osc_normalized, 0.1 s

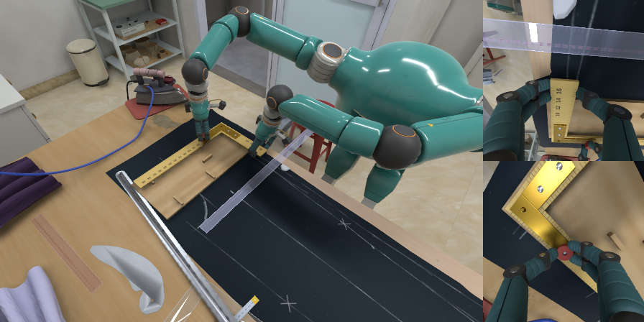R 474 -449 44, 1 1 -100, 65 76 1, 14, tips 0 -16 145, 12 14 146, -12 16 146. L 391 -267 27, 2 -23 -97, 100 2 1, 35, tips 0 27 145, 12 -25 146, -12 -26 146. Base. Camera 895 105 672, -49 -44 -75, -67 75 0

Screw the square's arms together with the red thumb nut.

[0.001, 0.001, -0.002, -0.003, -0.004, -0.329, 1.00, 0.000, -0.019, 0.013, 0.000, 0.014, 0.007, 0.000, 0.013, 0.006, 0.000, 0.000, 0.000, 0.000, 0.000, 0.000, 0.68, 0.000, 0.000, 0.000, 0.000, 0.000, 0.000, 0.000, 0.000, 0.000, 0.000, 0.000, 0.000]
